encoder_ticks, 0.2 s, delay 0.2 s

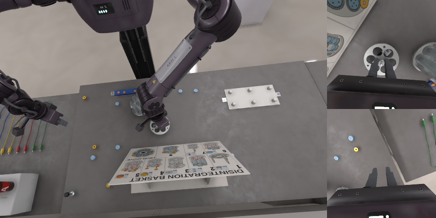R joints 108 68 -123 110 -73 1 -24, 421 -339 156, 0 0 -100, -44 -90 0, 23. L joints 93 14 -129 89 -52 4 -74, 462 75 41, 0 0 -100, -86 -52 0, 17. Torso joints 817. Base. Camera 716 123 790, -40 -2 -92, 14 99 -9
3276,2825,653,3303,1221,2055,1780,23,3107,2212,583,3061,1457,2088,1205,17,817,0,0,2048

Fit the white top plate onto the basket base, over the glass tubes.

3276,2826,653,3304,1221,2055,1780,23,3189,2240,646,3177,1382,2106,1290,11,817,0,0,2048
